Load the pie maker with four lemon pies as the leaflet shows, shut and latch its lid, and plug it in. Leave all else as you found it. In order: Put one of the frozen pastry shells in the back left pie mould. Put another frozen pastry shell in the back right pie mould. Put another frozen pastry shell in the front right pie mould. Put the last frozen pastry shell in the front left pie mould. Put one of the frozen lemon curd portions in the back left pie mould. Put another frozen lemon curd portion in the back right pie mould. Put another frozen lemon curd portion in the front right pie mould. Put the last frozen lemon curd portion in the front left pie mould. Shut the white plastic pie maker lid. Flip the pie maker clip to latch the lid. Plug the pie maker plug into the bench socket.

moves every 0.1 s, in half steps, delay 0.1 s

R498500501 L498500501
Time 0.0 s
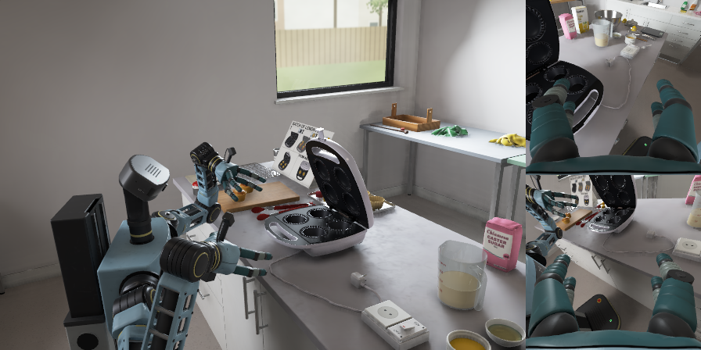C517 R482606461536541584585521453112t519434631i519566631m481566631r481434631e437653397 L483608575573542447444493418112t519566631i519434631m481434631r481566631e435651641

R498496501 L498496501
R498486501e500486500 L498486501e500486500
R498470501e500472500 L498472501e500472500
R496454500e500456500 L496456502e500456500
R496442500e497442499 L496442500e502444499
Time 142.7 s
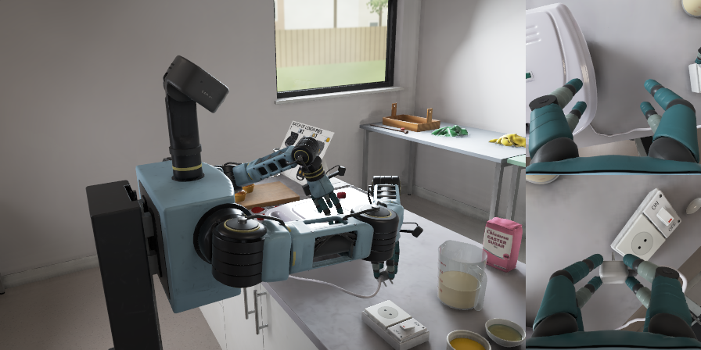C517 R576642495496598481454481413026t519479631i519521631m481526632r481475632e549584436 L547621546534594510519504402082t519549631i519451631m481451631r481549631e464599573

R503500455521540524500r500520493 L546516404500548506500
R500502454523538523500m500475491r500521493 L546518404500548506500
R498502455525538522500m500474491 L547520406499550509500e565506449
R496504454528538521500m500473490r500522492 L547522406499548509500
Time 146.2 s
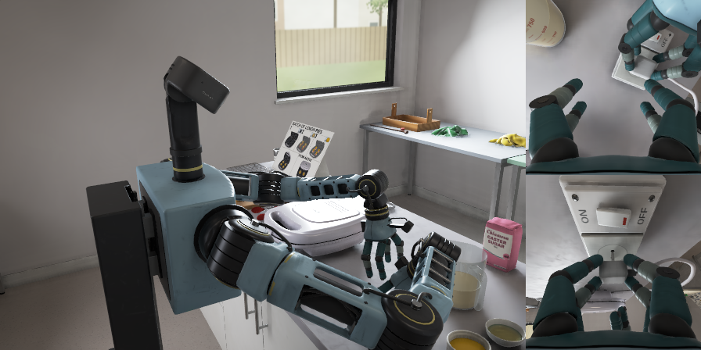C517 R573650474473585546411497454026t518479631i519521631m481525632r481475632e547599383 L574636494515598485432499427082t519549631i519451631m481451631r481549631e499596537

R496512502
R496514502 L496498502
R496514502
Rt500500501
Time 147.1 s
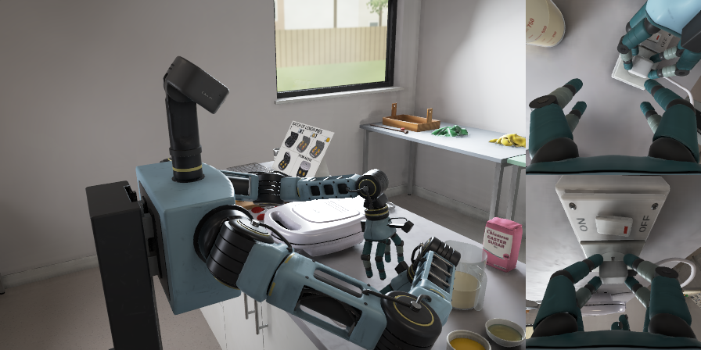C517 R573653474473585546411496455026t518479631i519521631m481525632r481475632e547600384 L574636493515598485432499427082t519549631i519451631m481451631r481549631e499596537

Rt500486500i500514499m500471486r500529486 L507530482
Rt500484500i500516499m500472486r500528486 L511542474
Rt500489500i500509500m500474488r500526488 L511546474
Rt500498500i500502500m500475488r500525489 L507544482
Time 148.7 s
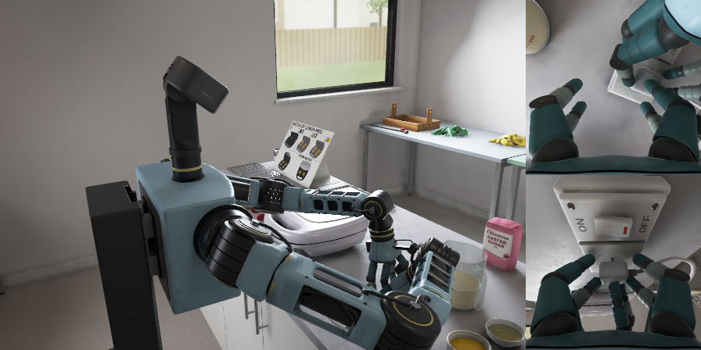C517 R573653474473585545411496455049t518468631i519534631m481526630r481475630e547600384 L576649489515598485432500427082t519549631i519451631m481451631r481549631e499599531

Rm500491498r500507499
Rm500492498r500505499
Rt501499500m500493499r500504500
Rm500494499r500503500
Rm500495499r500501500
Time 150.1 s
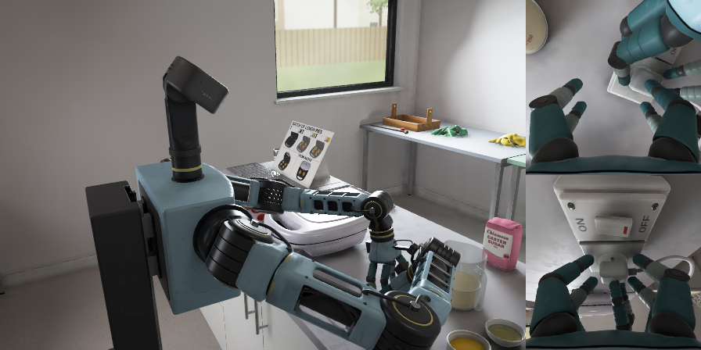C517 R573653474473585545411496454051t518467630i519534631m481529630r481468631e547600384 L576649489515598485432499427082t518549631i519451631m481451631r481549631e499600531

hold
R496494502
R498478501 L496510502
R502456495 L496514502
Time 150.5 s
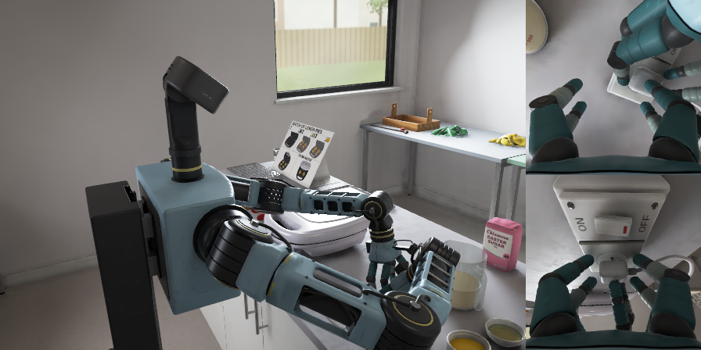C517 R573653474473585545411496454051t518467630i519534631m481532630r481467631e547600384 L576649488515598485432499427082t518549631i519451631m481451631r481549631e499600531

R511432480 L496516502t500498501
R518416466 L498520501
R524406455 L498522501t500498501
R526408454 L498526501
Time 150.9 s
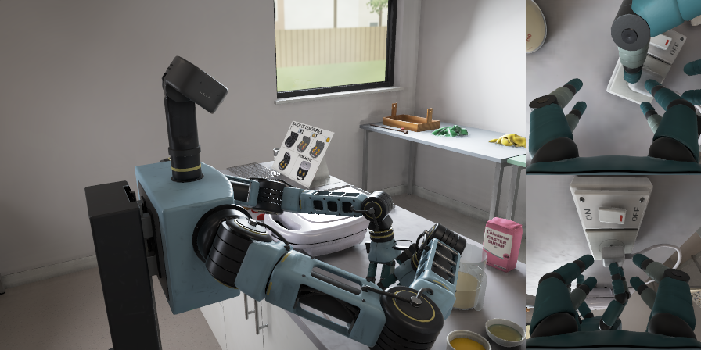C517 R575642470473585546411496455051t518467630i519534631m481533630r481467631e548597382 L576650489515598483432498427082t519549631i519451631m481451631r481549631e499600531

R524424459 L498528501
R518444471 L499532503
R510468483 L499534503e499516487
R506484493 L498536501
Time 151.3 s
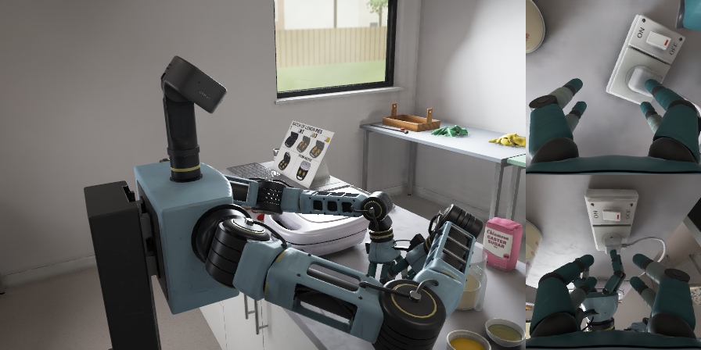C517 R578630464473585546411496455051t518467630i519534631m481533630r481467631e548592378 L576650489514597481432496427083t519550630i519451631m481451631r481549631e499600531

hold
hold
Lt499496502
hold
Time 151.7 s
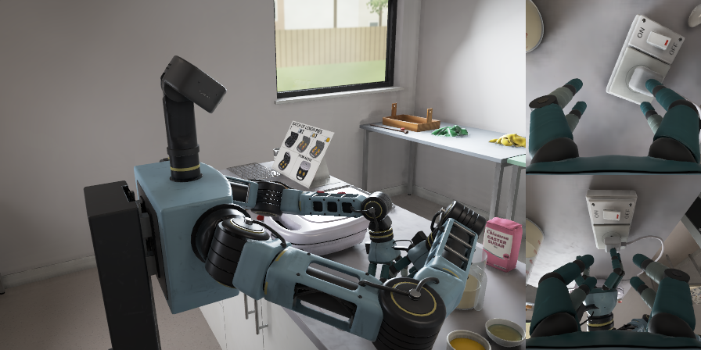C517 R579629464473585545411496454051t518467630i519534631m481533630r481467631e548591378 L576651489514597480432495427083t519550630i519451631m481451631r481549631e499601531

hold
Lt498496503
hold
R504502498
R506502498 Lt498495502
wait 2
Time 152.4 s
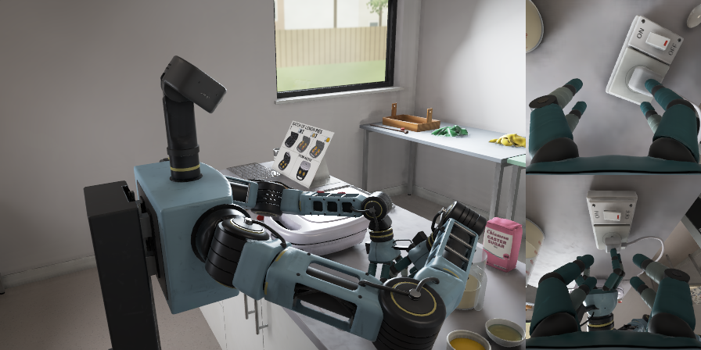C517 R579629463473585545411496454051t518467630i519534631m481533630r481467631e548591378 L576650489514597479432494427083t519550631i519451631m481451631r481549631e499601531

hold
hold
L498536501
L498538501t498495502
L498540501
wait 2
Lt498494502
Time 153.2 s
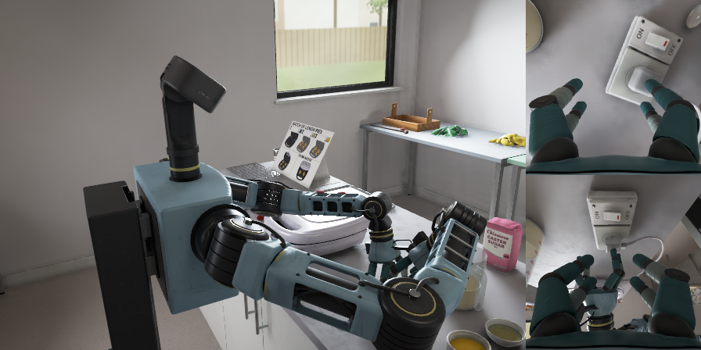C517 R579629463473585545411496454051t518467630i519534631m481533630r481467631e548591378 L576650489514597479432494427083t519550631i519451631m481451631r481549631e499601531

L501540502
L502538504
L502538506
hold
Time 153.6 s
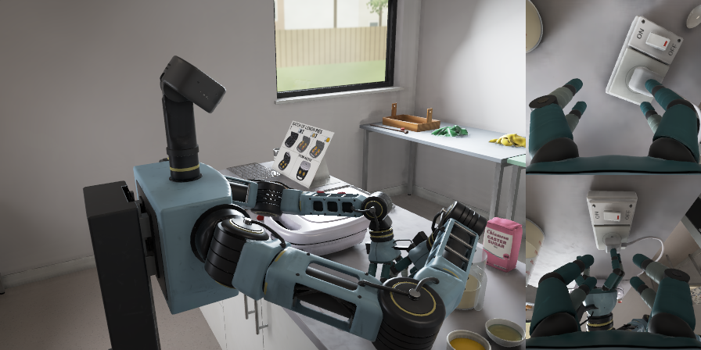C517 R579629463473585545411496454051t518467630i519534631m481533630r481467631e548591379 L576651489514597478432493427083t519550631i519451631m481451631r481549631e499601531

L500534506t498493502
hold
Lt499492502
Lt499491501
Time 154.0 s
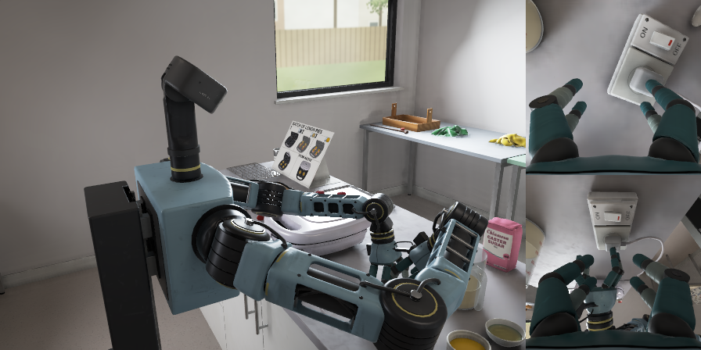C517 R579629463473585545411496454051t518467630i519534631m481533630r481467631e548591378 L577652489514597480432495427084t518551631i519451631m481451631r481549631e499601530

hold
hold
hold
R504486494 L498508505t499491502
R510468487 L498486505
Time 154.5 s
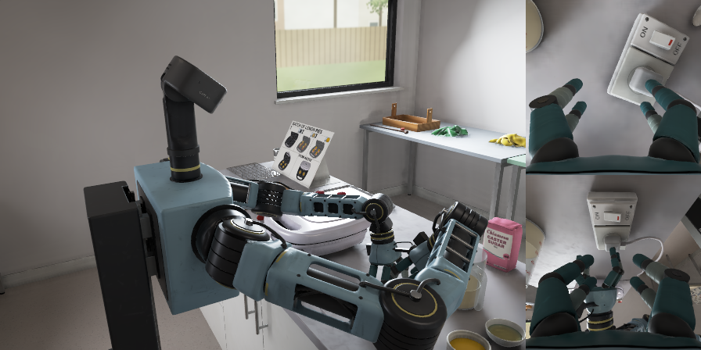C517 R579629463473585546411496454051t518467630i519534631m481533630r481467631e548591378 L577652489514597481432495427083t518550631i519451631m481451631r481549631e499601530

R513452479 L493458509t499491502
R512444477 L488430518t499491501
R510440476 L473406533505498496500t500501499
R509440475 L456398549502492495500t501506499
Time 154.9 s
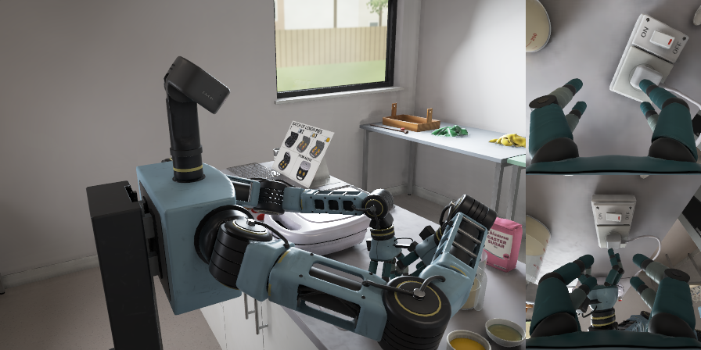C517 R582623460473585546411496454051t518467630i519534631m481533630r481467631e548589377 L576647490515598485432499427075t518542633i519451631m481451631r481549631e499599533

R509444475 L440410564499480492500t501507499e463498583
R510452478 L428428576498468490500e448512592
R507468486 L421446581495460487500
L418456583495456487500
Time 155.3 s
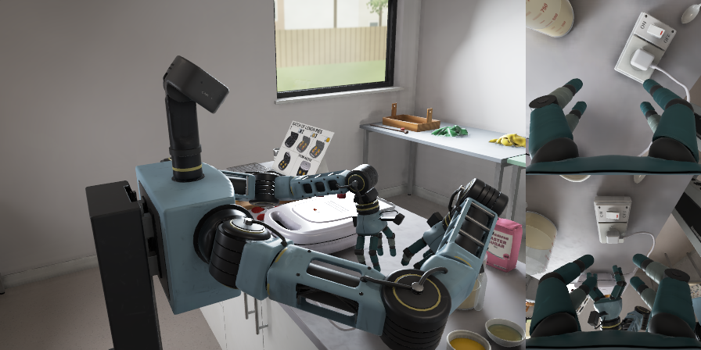C517 R584614456473585546411496455051t518467630i519534631m481533630r481467631e548586377 L569632499521597486439502421081t519548632i519451631m481451631r481549631e494598545

L416464579494456485500
L416468579494456485500
L416474579494456485500
L416476579494454485500
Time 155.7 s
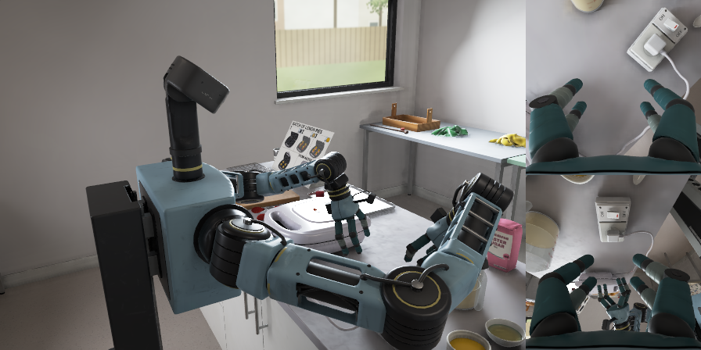C517 R584612455473585546411496454051t518467630i519534631m481533630r481467631e548585377 L556626512532594490460504408082t519549631i519451631m481451631r481549631e481602560

L416480579494454485500e404512556
L416484579495454487500
L419488575496456486500
L424490571496458486500
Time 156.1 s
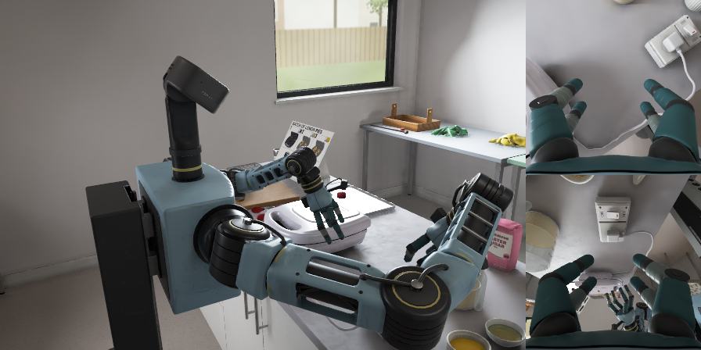C517 R584612455473585546411496454051t518467630i519534631m481533630r481467631e548585377 L544622525543590496484503401082t519549631i519451631m481451631r481549631e465603570

L438494559495466489500
L451496544497474493500
L470498528498484496500
L484498513
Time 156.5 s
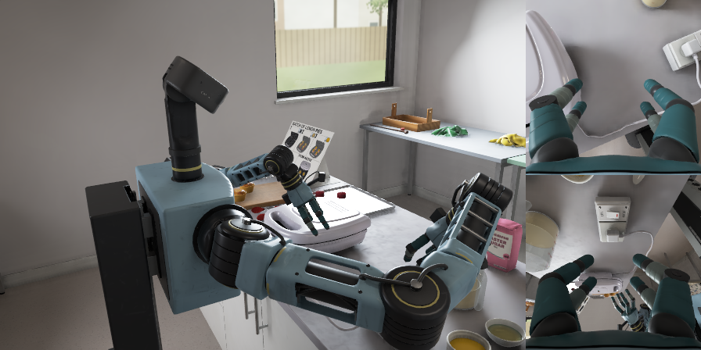C517 R584612455473585545411496454051t518467630i519534631m481533630r481467631e548585377 L533621535549587503505501400082t519549631i519451631m481451631r481549631e450602576

hold
hold
hold
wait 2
R496498500
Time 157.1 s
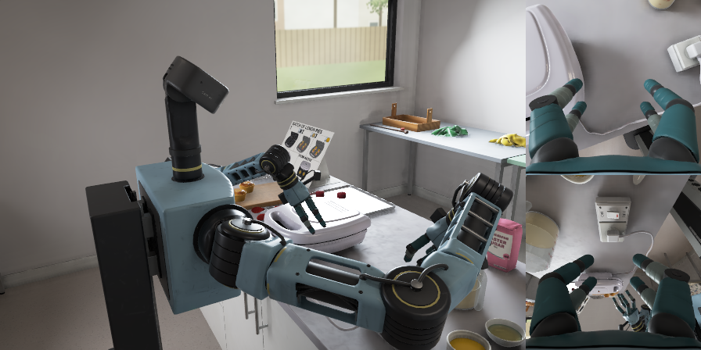C517 R584612455473585545411496454051t518467630i519534631m481533630r481467631e548585377 L532620537550587505508500400082t519549631i519451631m481451631r481549631e448601577

R494498500
hold
hold
hold
hold
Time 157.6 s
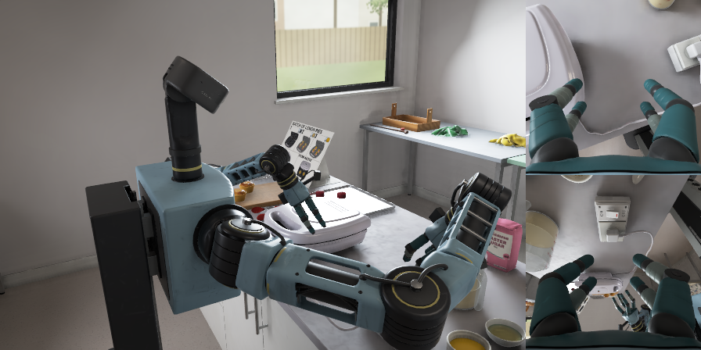C517 R584612455473585545411496454051t518467630i519534631m481533630r481467631e548585377 L532621537550587505508501400082t519549631i519451631m481451631r481549631e448601577

R497498499
hold
hold
hold
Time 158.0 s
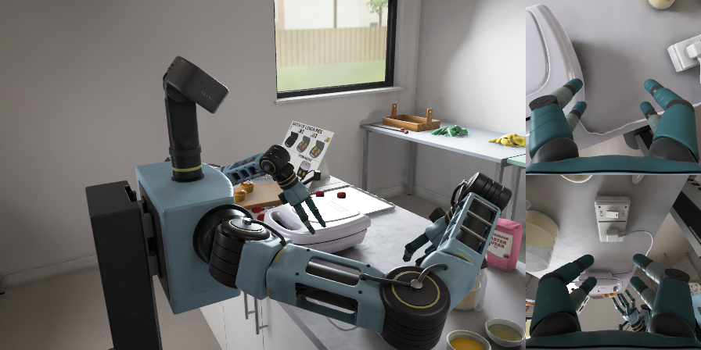C517 R584612455473585545411496454051t518467630i519534631m481533630r481467631e548585377 L532621537550587504508500400082t519549631i519451631m481451631r481549631e448601577

hold
hold
hold
hold
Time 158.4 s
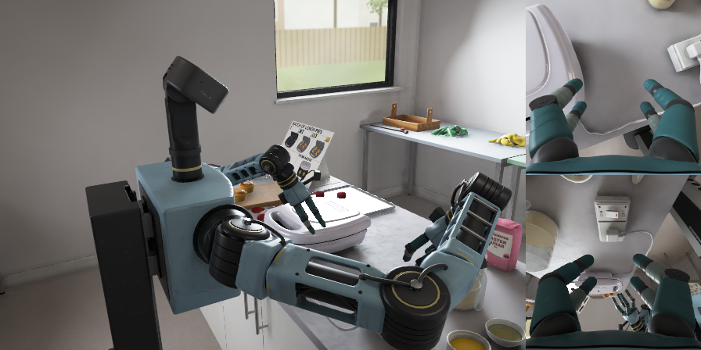C517 R584612455473585545411496454051t518467630i519534631m481533630r481467631e548585376 L532621537550587504508500400082t519549631i519451631m481451631r481549631e448601577

done
